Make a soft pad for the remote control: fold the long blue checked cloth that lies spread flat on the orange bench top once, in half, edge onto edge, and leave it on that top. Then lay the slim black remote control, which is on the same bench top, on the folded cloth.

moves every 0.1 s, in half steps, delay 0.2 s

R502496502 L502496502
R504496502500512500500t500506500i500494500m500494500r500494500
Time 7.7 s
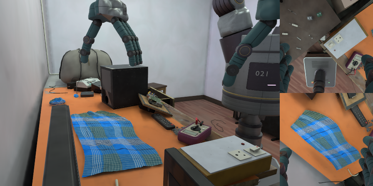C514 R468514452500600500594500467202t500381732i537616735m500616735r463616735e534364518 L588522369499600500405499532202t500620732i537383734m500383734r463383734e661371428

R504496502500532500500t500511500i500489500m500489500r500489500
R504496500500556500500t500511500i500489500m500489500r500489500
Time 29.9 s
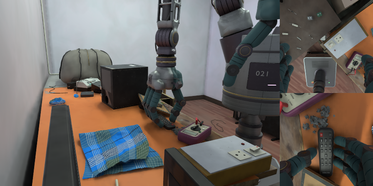C514 R527581456500600500406500465047t500458732i537533735m500532735r463532735e542385471 L588522369500600500405500532202t500620732i537383734m500383734r463383734e660372428

Ri500495500m500495500r500495500
Rt500501500i500495500m500499500r500500499
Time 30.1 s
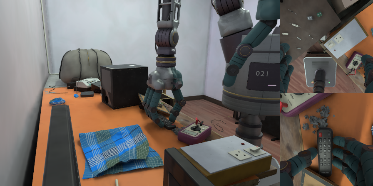C514 R527581456500600500406500465042t500459732i537531735m500530735r463530735e542385471 L588522369500600500405500532202t500620732i537383734m500383734r463383734e660372428

Rt500503499i500499499m500499499r500499499
Rt500507498i500498499m500497499r500497499
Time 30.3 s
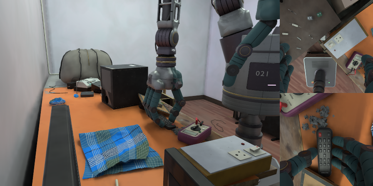C514 R527581456500600500406500465040t500460732i537528735m500528735r463528735e542385471 L588522369500600500405500532202t500620732i537383734m500383734r463383734e660372428

Rt500512497i500496498m500495498r500494499
Rt500513497m500494499
R498502500t500512497i500495499
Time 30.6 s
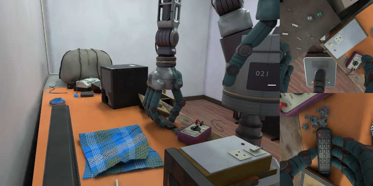C514 R527581456500600500406500465040t500460732i537528734m500528734r463528734e542385471 L588522369500600500405500532202t500620732i537383734m500383734r463383734e660372428

R494498498
R494494496496500500500m500495498
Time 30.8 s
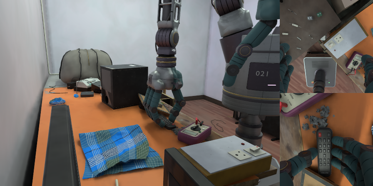C514 R527582456500600500406500465038t500461732i537528734m500527734r463527734e542385471 L588522369500600500405500532202t500620732i537383734m500383734r463383734e660372428

R496488496490500499500i500495498
R502482494488500497500
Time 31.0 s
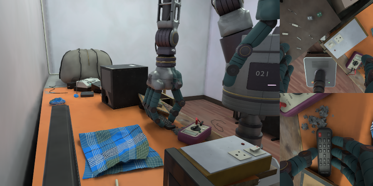C514 R526581456499600500406500465038t500461732i537527735m500527735r463527734e542385471 L588522369500600500405500532202t500620732i537383734m500383734r463383734e660372428

R507480488488500497500
R513484479492500497500 L504496502
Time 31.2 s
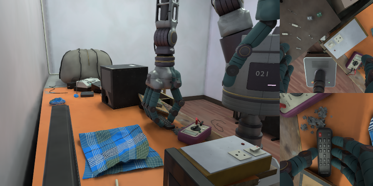C514 R526581455500600497406499466038t500461732i537527734m500527734r463527734e540384474 L588522369500600500405500532202t500620732i537383734m500383734r463383734e660372428

R512486471
R510486467
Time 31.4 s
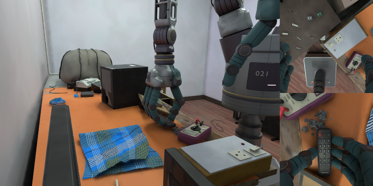C514 R527579453502600493406499466038t500461732i537527734m500527734r463527735e538383478 L588522369500600500405500532202t500620732i537383734m500383734r463383734e660372428

R508482467
R504468468504500502500
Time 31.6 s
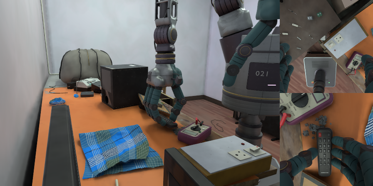C514 R528578450502600492406499466038t500461732i537527734m500527734r463527735e537382479 L588522369500600500405500532202t500620732i537383734m500383734r463383734e660372428

R496450462508500503500
R494442462510500505500
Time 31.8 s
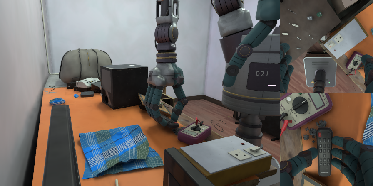C514 R528577447502600492406499466038t500461732i537527734m500527734r463527735e539382477 L588522369500600500405500532202t500620732i537383734m500383734r463383734e660372428

R492450468510500505500
R493466480508500503500
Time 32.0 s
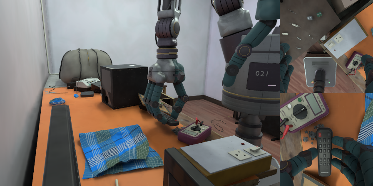C514 R527571443501600495406499466038t500461732i537527734m500527734r463527735e544378475 L588522369500600500405500532202t500620732i537383734m500383734r463383734e660372428

hold
R500494500
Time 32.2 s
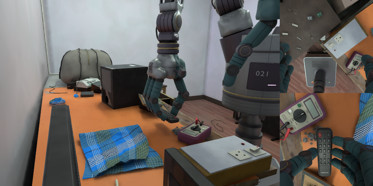C514 R526567440500600499406499466038t500461732i537527734m500527734r463527735e549375472 L588522369500600500405500532202t500620732i537383734m500383734r463383734e660372428

hold
L502496502
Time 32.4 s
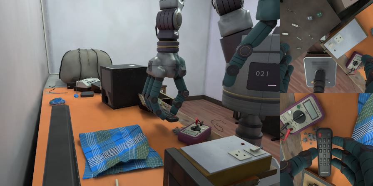C514 R526566439500600500406500466038t500461732i537527734m500527734r463527735e551374471 L588522369500600500405500532202t500620732i537383734m500383734r463383734e660372428

R496494494
R485494483500498502500
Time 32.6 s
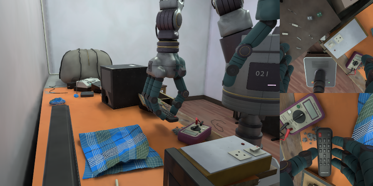C514 R526566439499600500406499466038t500461732i537527734m500527734r463527735e552374470 L588522369500600500405500532202t500620732i537383734m500383734r463383734e660371428

R468492466500496500500
R451492449500494500500
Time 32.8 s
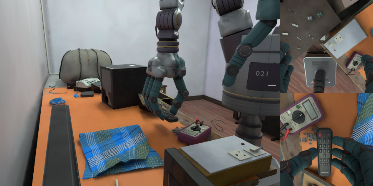C514 R525566438499600500406499466038t500461732i537527734m500527734r463527735e552374470 L588522369500600500405500532202t500620732i537383734m500383734r463383734e660372428

R438490438500494500500
R433490428498492502500
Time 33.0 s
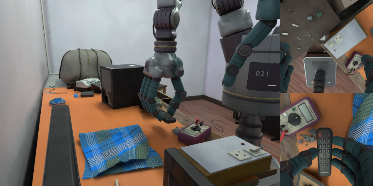C514 R521566434499600500407499464038t500461732i537527734m500527734r463527735e551376470 L588522369500600500405499532202t500620732i537383734m500383734r463383734e660372428

R427488426498492502500e469546490
R427492424498492502500
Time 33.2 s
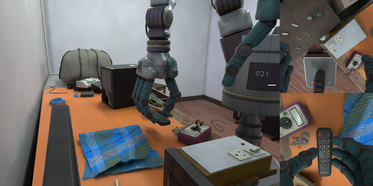C514 R514565427500600501408500462038t500461732i537527734m500527734r463527735e549379469 L588522369500600500405500532202t500620732i537383734m500383734r463383734e660371428

R425496425496494502500
R429504424496494502500
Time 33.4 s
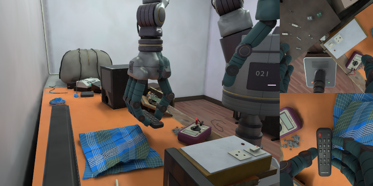C514 R507564420500600501409500459038t500461732i537527734m500527734r463527735e546383468 L588522369499600500405499532202t500620732i537383734m500383734r463383734e660371428

R429514426
R431528430
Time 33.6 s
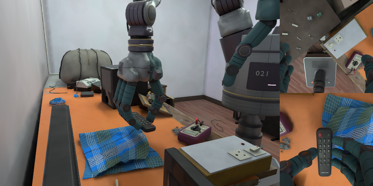C514 R499565412500600501410501457038t500461731i537527734m500527734r463527735e543388467 L588522369499600500405500532202t500620732i537383734m500383734r463383734e660371428

R440540440
R453546453
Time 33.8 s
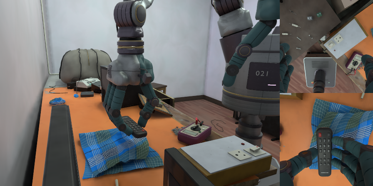C514 R491567404501600502410501456038t500461731i537527734m500527734r463527735e541396464 L588522369499600500405499532202t500620732i537383734m500383734r463383734e660371428

R470542468
R487534485
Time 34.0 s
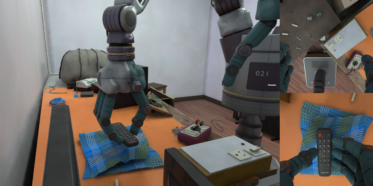C514 R485571398501600502410502456038t500461731i537527734m500527734r463527735e538406461 L588522369499600500405499532202t500620732i537383734m500383734r463383734e660371428

R498526494
R502522500
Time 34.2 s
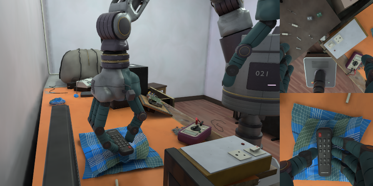C514 R482576395501600501410502456038t500461731i537527734m500527734r463527735e537414459 L588522369500600500405500532202t500620732i537383734m500383734r463383734e660371428

R504516502
hold
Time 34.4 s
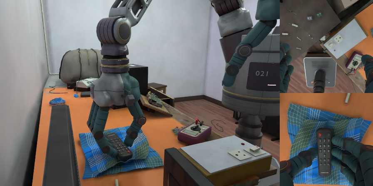C514 R482579394500600500410500456038t500461731i537527734m500527734r463527735e537417458 L588522369500600500405500532202t500620732i537383734m500383734r463383734e660371428

hold
R502498502
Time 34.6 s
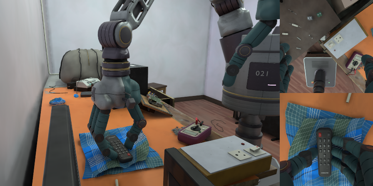C514 R482581394499600500410499456038t500461731i537527734m500527734r463527734e536418458 L588522369500600500405500532202t500620732i537383734m500383734r463383734e660371428

hold
hold
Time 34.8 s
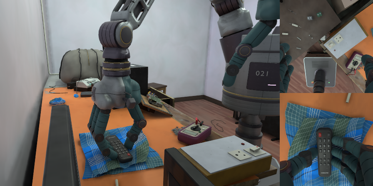C514 R482581394499600500410499456038t500461732i537527734m500527734r463527734e537418458 L588522369500600500405500532202t500620732i537383734m500383734r463383734e660371428

Rt500510498i500497499m500496499r500496499
Rt500504499i500504500m500504500r500504500
Rt500496500i500512500m500512500r500512500
Rt500494500i500513500m500513500r500512500
Rt500492500i500512500m500512500r500512500
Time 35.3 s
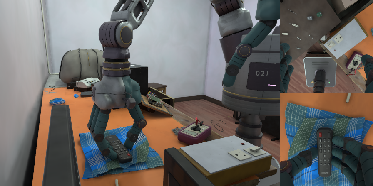C514 R482581394499600500410499456040t500461731i537530734m500530734r463529735e537418458 L588522369500600500405500532202t500620732i537383734m500383734r463383734e660371428

Rt500495500i500506500m500506500
Rt500496501i500502500r500503500 L504496502
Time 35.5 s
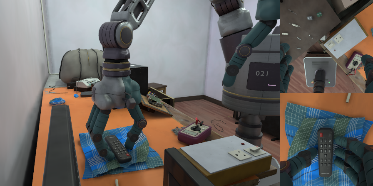C514 R482581394499600500410499456052t500458731i537539734m500539734r463538735e537418458 L588522369500600500405500532202t500620732i537383734m500383734r463383734e660371428

hold
R502488500
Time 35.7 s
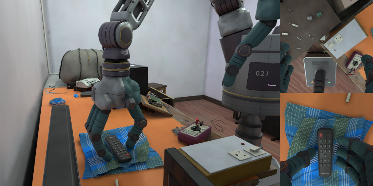C514 R482581394499600500410499456059t500455731i537543734m500542734r463542735e537418458 L588522369500600500405500532202t500620732i537383734m500383734r463383734e660371428

R502474500
R502454500
R504436500t500501500
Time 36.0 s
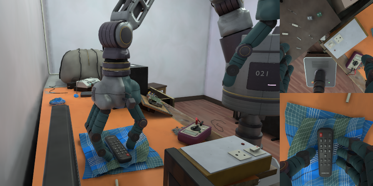C514 R482581394499600500410499456061t500454732i537543734m500542734r463542735e537418458 L588522369500600500405500532202t500620732i537383734m500383734r463383734e660371428

R506418494
R509402487
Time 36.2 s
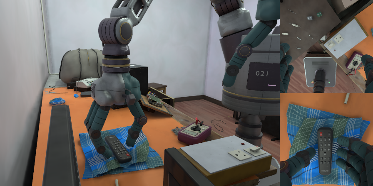C514 R482577394499600499410499456061t500454732i537543734m500542734r463542735e537414459 L588522369500600500405500532202t500620732i537383734m500383734r463383734e660371428

R511396483
R513400481
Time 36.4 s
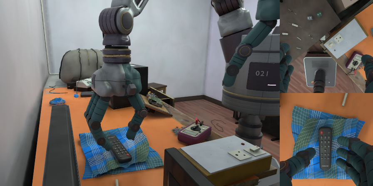C514 R482570394499600499410498456061t500454732i537543734m500542734r463542735e538408460 L588522369500600500405500532202t500620732i537383734m500383734r463383734e660371428

R511420483
R509440487
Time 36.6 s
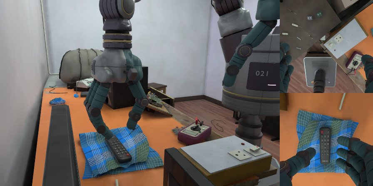C514 R483559392498600499410498456060t500454732i537543734m500542734r463542735e540401461 L588522369500600500405500532202t500620732i537383734m500383734r463383734e660371428

R506464494
hold
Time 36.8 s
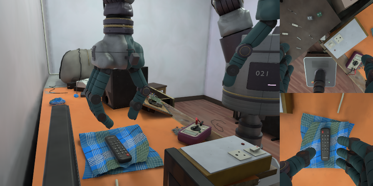C514 R484550390498600499410498456060t500454732i537543734m500543734r463542735e542396462 L588522369500600500405500532202t500620732i537383734m500383734r463383734e660371428

R504494500
hold
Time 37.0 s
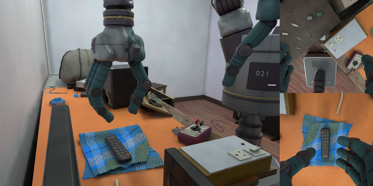C514 R484546389498600499410498456060t500454732i537543734m500543734r463542735e543395462 L588522369500600500405500532202t500620732i537383734m500383734r463383734e660371428

hold
hold
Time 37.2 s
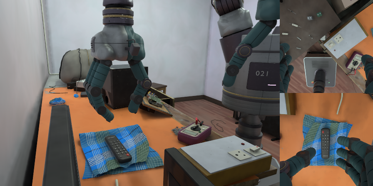C514 R484546389499600500410499456060t500454732i537543734m500543734r463542735e543395462 L588522369500600500405500532202t500620732i537383734m500383734r463383734e660371428

hold
hold
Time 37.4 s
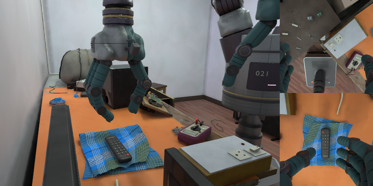C514 R484546389499600500410499456060t500454732i537543734m500543734r463542735e543395462 L588522369500600500405500532202t500620732i537383734m500383734r463383734e660371428

hold
hold
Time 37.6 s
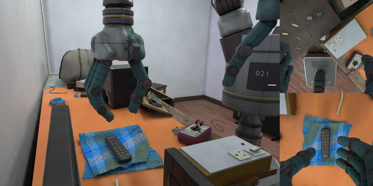C514 R484546389499600500410499456060t500454732i537543734m500543734r463542735e543395462 L588522369500600500405500532202t500620732i537383734m500383734r463383734e660371428

hold
hold
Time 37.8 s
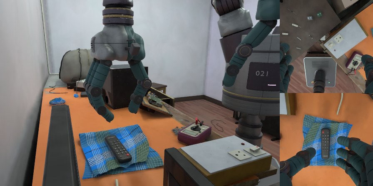C514 R484546389499600500410499456060t500454732i537543734m500543734r463542735e543395462 L588522369500600500405500532202t500620732i537383734m500383734r463383734e660371428

hold
hold
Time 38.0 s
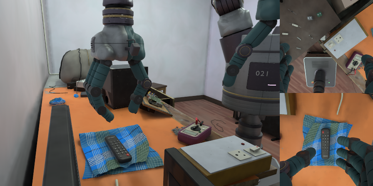C514 R484546389499600500410499456060t500454732i537543734m500543734r463542735e543395462 L588522369500600500405500532202t500620732i537383734m500383734r463383734e660371428

done
